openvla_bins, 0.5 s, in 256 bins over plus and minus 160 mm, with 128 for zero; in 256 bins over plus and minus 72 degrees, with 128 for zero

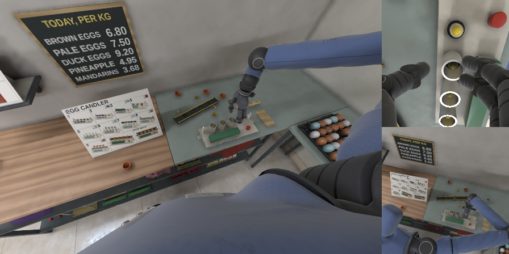R 267 -77 879, -3 55 83, 33 79 -51, 46, tips 0 -35 176, 15 34 178, -15 33 178. Base. Head -14 56. Camera 784, 0 -55 -83

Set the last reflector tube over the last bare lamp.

164 50 165 128 129 127 85 128 127 128 128 128 127 128 129 128 128 128 128 128 128
